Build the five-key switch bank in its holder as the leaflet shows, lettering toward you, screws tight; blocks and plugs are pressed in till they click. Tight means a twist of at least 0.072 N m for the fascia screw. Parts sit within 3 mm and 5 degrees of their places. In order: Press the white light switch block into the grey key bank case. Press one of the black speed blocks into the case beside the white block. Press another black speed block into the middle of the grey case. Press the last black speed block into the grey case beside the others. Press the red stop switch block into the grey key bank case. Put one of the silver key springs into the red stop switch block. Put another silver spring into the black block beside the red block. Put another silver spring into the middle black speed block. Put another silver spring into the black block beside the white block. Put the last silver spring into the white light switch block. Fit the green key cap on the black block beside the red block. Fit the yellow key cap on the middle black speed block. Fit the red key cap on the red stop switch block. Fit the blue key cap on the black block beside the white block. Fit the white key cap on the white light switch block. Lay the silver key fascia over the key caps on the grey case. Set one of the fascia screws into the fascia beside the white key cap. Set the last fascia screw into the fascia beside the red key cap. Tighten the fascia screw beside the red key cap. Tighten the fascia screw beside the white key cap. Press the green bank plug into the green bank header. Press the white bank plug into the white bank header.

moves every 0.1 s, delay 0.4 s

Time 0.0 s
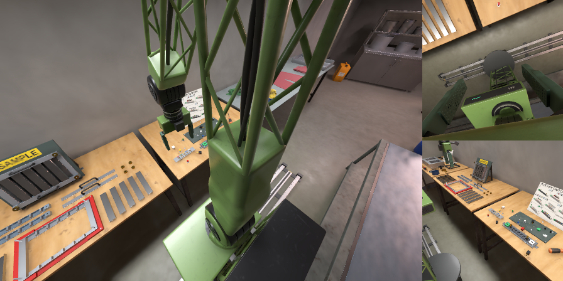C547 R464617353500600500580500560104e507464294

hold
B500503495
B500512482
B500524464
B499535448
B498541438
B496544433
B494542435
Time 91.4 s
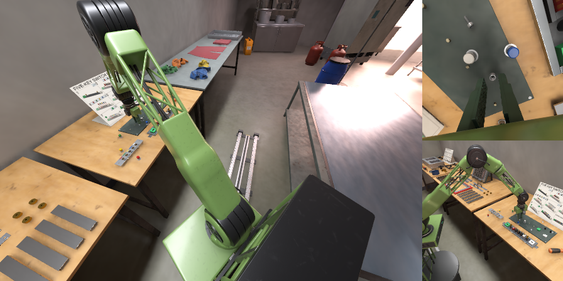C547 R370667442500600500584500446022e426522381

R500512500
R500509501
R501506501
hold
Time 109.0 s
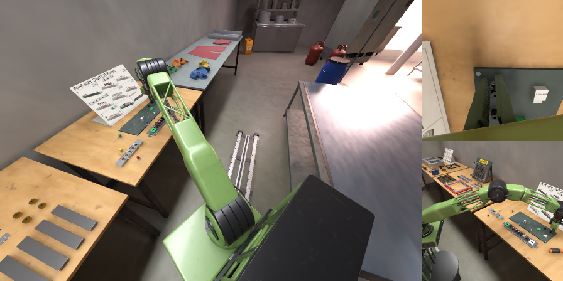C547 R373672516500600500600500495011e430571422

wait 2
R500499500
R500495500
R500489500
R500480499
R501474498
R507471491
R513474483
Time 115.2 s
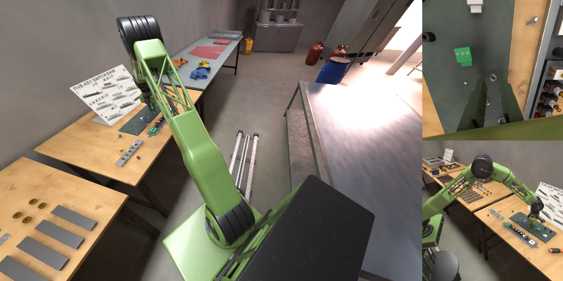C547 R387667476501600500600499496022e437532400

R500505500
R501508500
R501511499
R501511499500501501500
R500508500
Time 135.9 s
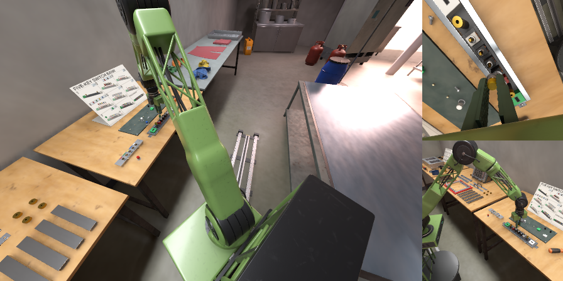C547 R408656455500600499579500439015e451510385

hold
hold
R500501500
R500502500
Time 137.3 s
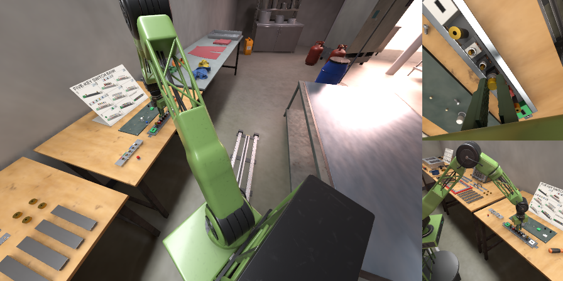C547 R410662457500600500578500438015e451514390

hold
hold
R500497500
R500492500
R499487495500499500500
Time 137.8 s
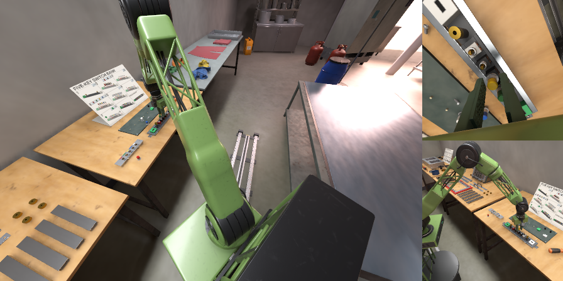C547 R410662457500600500578500438026e450514390

R498483488500497500500
R495485476500495500500
R493491462500492500500
R491499451500490500500
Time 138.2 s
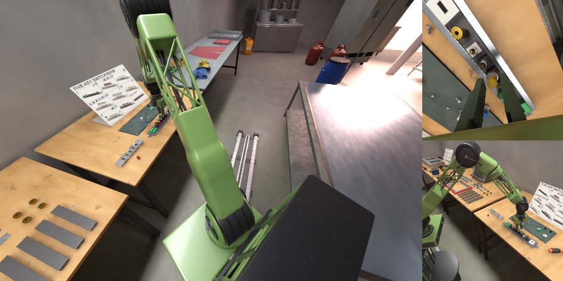C547 R410660457500600500578500438026e451513389

R490503446500489500500
R490506445499489500500
R490507445499489500500
R490506444500489500500
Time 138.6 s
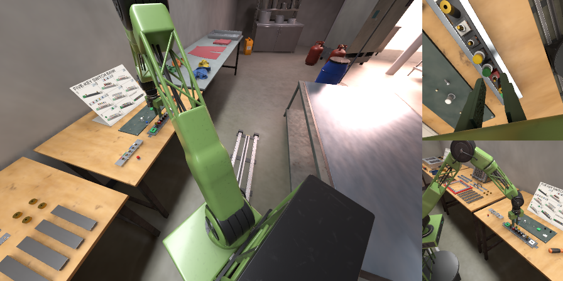C547 R407655445500600500584500445026e451507381

R490506444500489500500
R490506445499489500500
R490507445499489500500
R490507445500489500500
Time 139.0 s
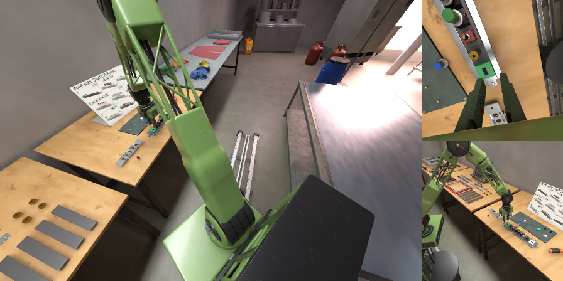C547 R402658418500600500592500462026e445500367

R490507445500489500500
R490508447499489500500
R490511449499490500500
R492511458499492500500
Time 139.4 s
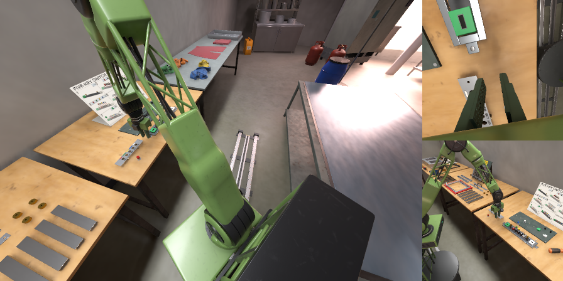C547 R399660398500600500597500476026e441497358

R495509470500494500500
R497506484500496500500
hold
R499501499499500500500
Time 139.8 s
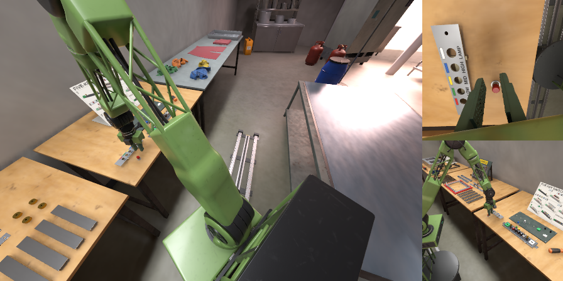C547 R394664374500600500600500492026e433496345

hold
hold
R500503501
R500507500
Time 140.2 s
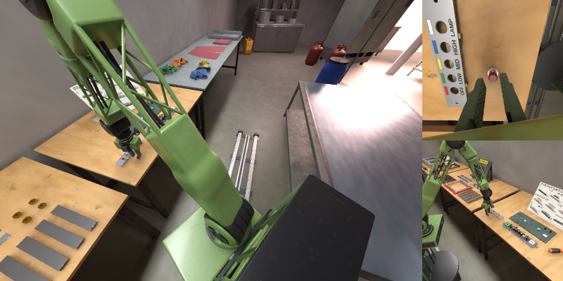C547 R393666369500600500600500496026e430496343

R500512500
R501513500
R501511500
R500507500
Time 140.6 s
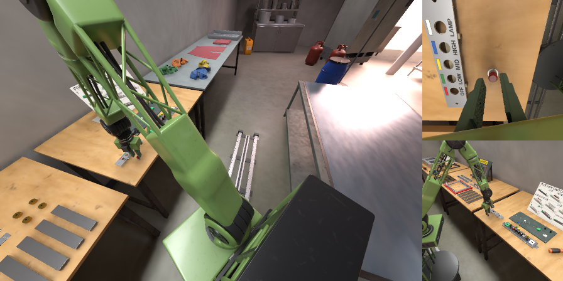C547 R393668369500600500600500495026e429497344

hold
hold
hold
R500500500500500500483
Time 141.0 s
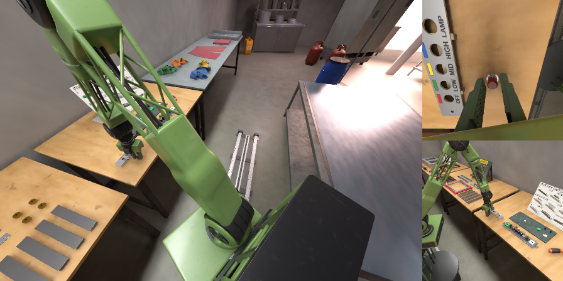C547 R393672369500600500600500495026e427500346

hold
hold
hold
hold
R500500500500500500494
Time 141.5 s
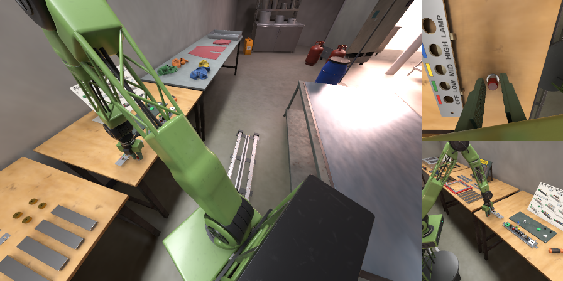C547 R393672369500600500600500495024e426500346

hold
hold
hold
hold
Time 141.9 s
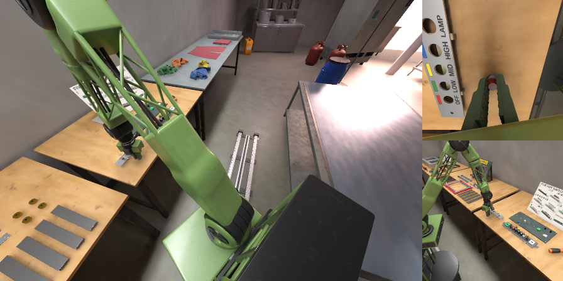C547 R393672369500600500600500495015e426500346

R501498501
R501494504500501500500
R502488512
R503482523500502500500
R506481534500504500500
R507484543500505500500
R507488549500505500500
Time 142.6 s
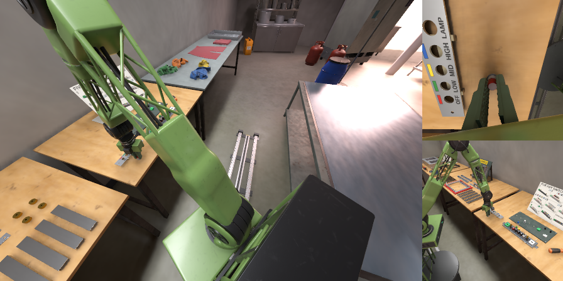C547 R394670371500600500600500495015e429499347

R508492551500505500500
R509495552501505500500
R509496552501505500500
R508496552501505500500
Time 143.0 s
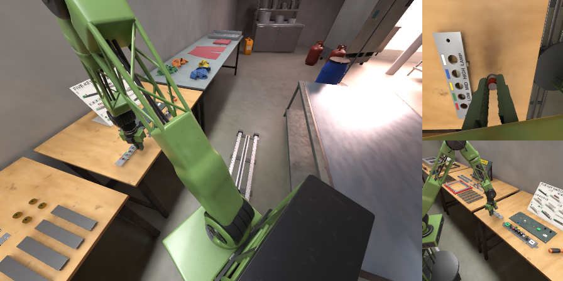C547 R396664383500600499599500490015e435497351

R508496552500506500500
R508495552500506500500
R509495552501505500500
R508497549501505500500
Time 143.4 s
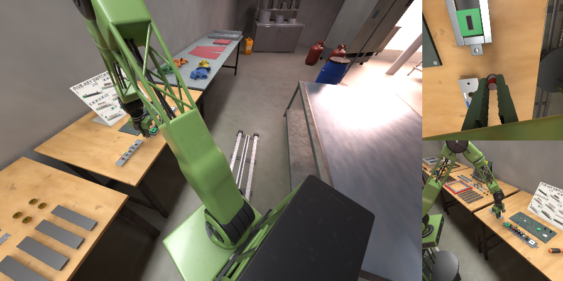C547 R399661405500600499598500482015e441499362

R507498545500505500500
R506499536500504500500
R504501524
R501502512501501500500
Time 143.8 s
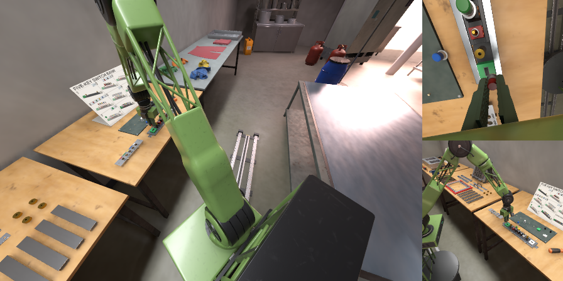C547 R403659428500600499597500474015e446503373

R501501504
hold
R500500500
hold
